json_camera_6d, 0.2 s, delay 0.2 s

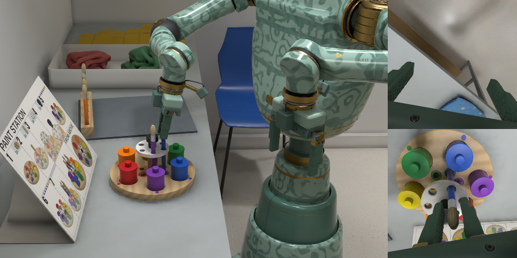R -84 8 1513, -19 90 40, 22 44 -87, 25. L 207 59 1163, -2 89 45, 54 39 -75, 110. Base. Camera 843, 1 -89 -45
{"right": {"position": [-0.084, 0.008, 1.513], "rotation": [0.955, 0.081, 0.284, 0.223, 0.436, -0.872], "gripper": 0.025}, "left": {"position": [0.207, 0.059, 1.163], "rotation": [0.843, -0.222, 0.490, 0.537, 0.388, -0.749], "gripper": 0.110}, "base": [0.000, 0.000, 0.000]}

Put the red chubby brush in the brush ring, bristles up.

{"right": {"position": [-0.084, -0.008, 1.506], "rotation": [0.956, 0.079, 0.284, 0.223, 0.435, -0.872], "gripper": 0.025}, "left": {"position": [0.207, 0.059, 1.163], "rotation": [0.843, -0.222, 0.490, 0.537, 0.387, -0.749], "gripper": 0.110}, "base": [0.000, 0.000, 0.000]}
